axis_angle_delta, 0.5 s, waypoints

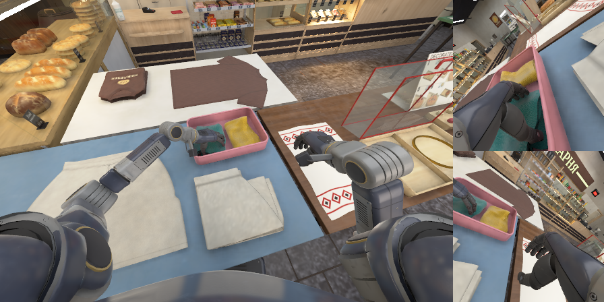R 387 -243 198, 17 0 -99, 99 0 17, 45, tips 15 17 125, 21 77 125, 4 77 125, -12 77 121, -28 80 109. L 535 63 29, 8 -14 -99, -49 86 -16, 86, tips 16 1 125, 21 -98 125, 4 -101 125, -13 -101 122, -28 -98 106. Base. Head 0 54. Camera 106 -1 612, 58 0 -81, 0 -100 0

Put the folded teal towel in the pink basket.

right position: 0.0 0.0 0.0; thumb: 0.0 0.0 0.0; index: 0.0 0.0 0.0; middle: 0.0 0.0 0.0; little: 0.1 0.0 0.0
left position: -0.2 0.6 0.0; rotation: -0.72 -0.45 0.54 3.7; gripper: 4.6; thumb: -0.1 -1.8 0.0; index: 0.0 2.1 0.1; middle: 0.0 2.3 0.0; ring: 0.0 2.2 0.0; little: 0.0 1.7 0.3
